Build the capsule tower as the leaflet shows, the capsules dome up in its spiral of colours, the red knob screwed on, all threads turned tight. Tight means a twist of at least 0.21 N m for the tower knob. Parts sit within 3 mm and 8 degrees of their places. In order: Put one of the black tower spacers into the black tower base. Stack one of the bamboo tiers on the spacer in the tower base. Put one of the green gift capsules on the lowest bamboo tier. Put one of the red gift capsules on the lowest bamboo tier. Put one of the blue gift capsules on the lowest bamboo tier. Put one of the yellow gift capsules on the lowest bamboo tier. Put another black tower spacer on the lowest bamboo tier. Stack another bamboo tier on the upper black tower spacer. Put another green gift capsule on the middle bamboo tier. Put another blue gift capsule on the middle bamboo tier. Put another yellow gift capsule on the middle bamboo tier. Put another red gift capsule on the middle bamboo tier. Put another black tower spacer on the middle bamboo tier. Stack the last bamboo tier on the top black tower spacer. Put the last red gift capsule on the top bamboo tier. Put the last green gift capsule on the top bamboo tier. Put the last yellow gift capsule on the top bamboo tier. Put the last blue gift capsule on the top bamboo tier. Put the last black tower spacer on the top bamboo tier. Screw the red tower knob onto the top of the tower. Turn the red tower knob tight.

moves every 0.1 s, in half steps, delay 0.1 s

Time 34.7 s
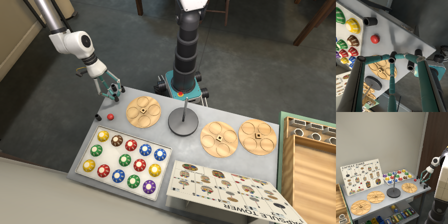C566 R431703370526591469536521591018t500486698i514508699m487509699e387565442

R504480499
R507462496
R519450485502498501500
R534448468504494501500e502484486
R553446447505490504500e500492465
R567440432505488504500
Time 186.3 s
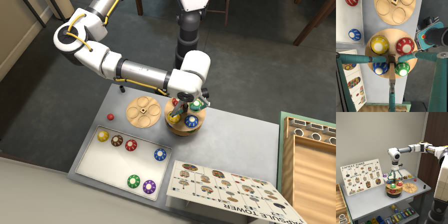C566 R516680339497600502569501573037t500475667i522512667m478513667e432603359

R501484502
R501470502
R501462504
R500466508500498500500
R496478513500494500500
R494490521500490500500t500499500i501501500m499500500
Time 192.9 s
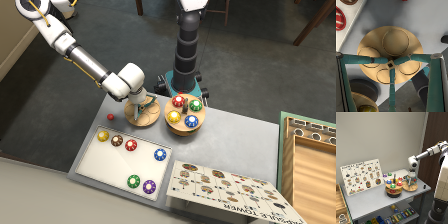C566 R465711354500600500515500599020t500481666i510507665m485510668e397598396

R519366493502484499500m508490493
R527364491502484499500
R539366488502484499500
R548368487502482499500
R559372484502482499500e520486458
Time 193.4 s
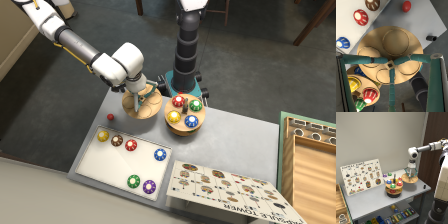C566 R469684353502600501505499600020t500481666i510506665m484509668e395592398

R568378482502482499500i499498499m508491493
R581388478502482499500
R593398475502482499500
R606418472502482499500
R615438469502484499500
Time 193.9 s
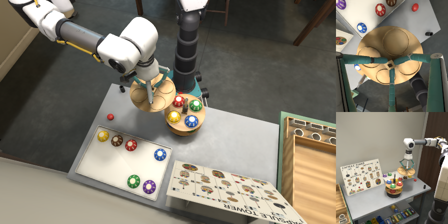C566 R485658348503600503491497600020t500481666i510506665m484509667e403591384

R620464468502486499500
R618484467501488498500
R597500474501492498500
R574508482501494498500e551504461
R546510490
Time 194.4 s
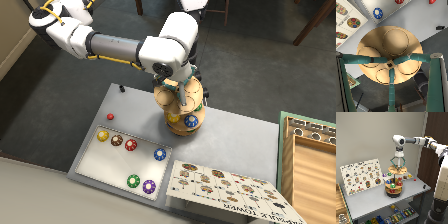C566 R511651340503600505480496598020t500481666i510506665m484509667e426592361

R526510495499498498500
R513510499
hold
hold
hold
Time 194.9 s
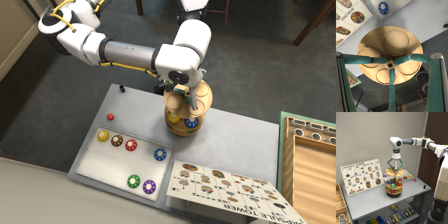C566 R515653339504600505479496598020t500481666i510506665m484509667e428592360

R501498502
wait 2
R501508502499498502500t500506498i499499500m508490493
R501520504
R501530504499498502500
R501530504
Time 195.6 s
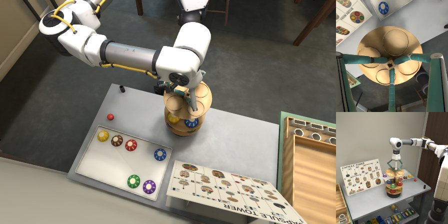C566 R515656339503600505478496597020t500481667i510506665m484509667e429593360

R501530504
R501532502
R501540502
R501548502
R501554502
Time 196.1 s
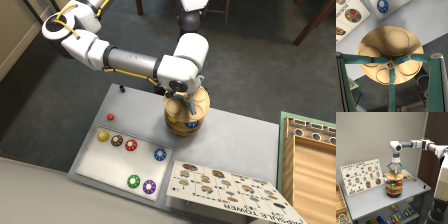C566 R515665339503600505478496597020t500481667i510506665m484509667e428597361

R503554503
R503542503
R503530503
hold
hold
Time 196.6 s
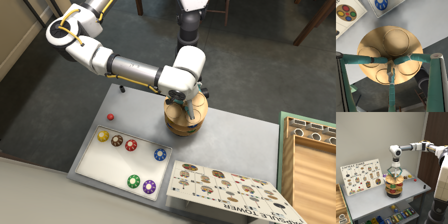C566 R515674339503600505478496597020t500481667i510506665m484509667e428601361

hold
R501500502499496502500
hold
R501500502500496500500
R501500502500498500500
hold
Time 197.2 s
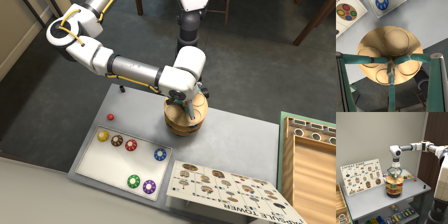C566 R515674339503600505476496597020t500481666i510506665m484509667e428601361

hold
Rt500503499i499500499m504495497
Rt500499500i499500500m500500501
Ri501500500m499500500
Rt500498500i502501500m498501500
R503500503t500498500i503501500
Rt500497500i503502500m497501500
Rt500494500i508505501m496502500
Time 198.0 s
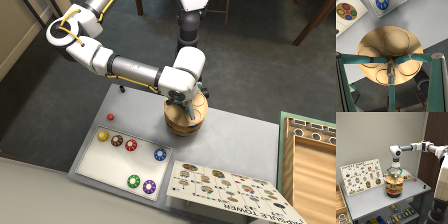C566 R515675339503600505475496597025t500478667i513507665m482510667e428601361

Rt500496500i508505501m496502500
Rt500497501i506504501
Rt500498501i503501501
R502492501t500497502
R502478501i501500501
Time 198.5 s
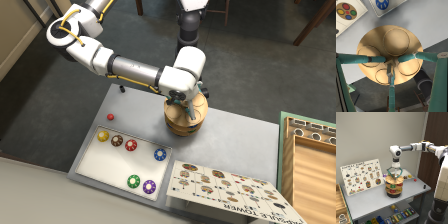C566 R515674339503600505475496597037t500474666i521512667m478512667e428601361

R499466502t500497502
R499464504t500500501
R494470505t500503499
R488478507t500503499
R471484508499502502500t500496502i505503503m495503503
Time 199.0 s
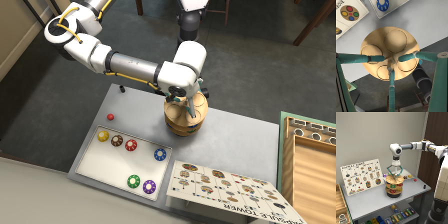C566 R515669339503600505475496597039t500472668i522512667m478512667e428599361

R451490511499504502500
R427496506499506502500
R404502495499510502500
R387508482498514501500e418484574
R380514470498518501500e427482573
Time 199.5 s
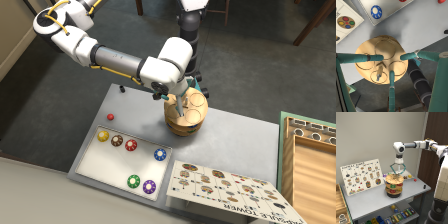C566 R503668340502600504479497598049t500469670i527515670m473515670e418597368

R382524460498520501500e436488569
R389536451499522504500e450494557
R399550446499526504500e468498541
R406564444499528504500e477504531
R414574444497530503500
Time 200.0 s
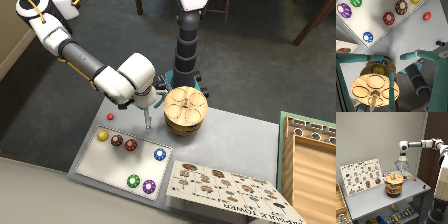C566 R475676329502600503496497600049t500469670i527515670m473515670e405595383

R422582444497530503500
R431590445495530503500
R439596445495530503500
R446594449495528503500
R456588456498526501500
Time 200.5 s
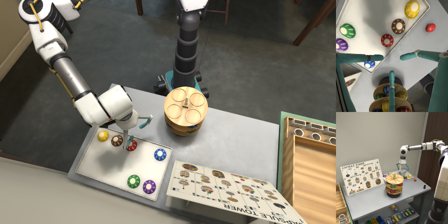C566 R460693317501600502517498599049t500469670i527515670m473515670e405599383

R468572468498520501500
R482554482
R491534493496506501500
R500518500
hold
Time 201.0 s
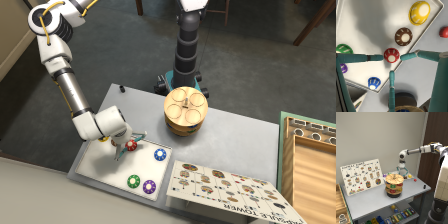C566 R453709310500600501530499595049t500469670i527515670m473515670e408604380

hold
hold
R501518502
R499540502
R499556502
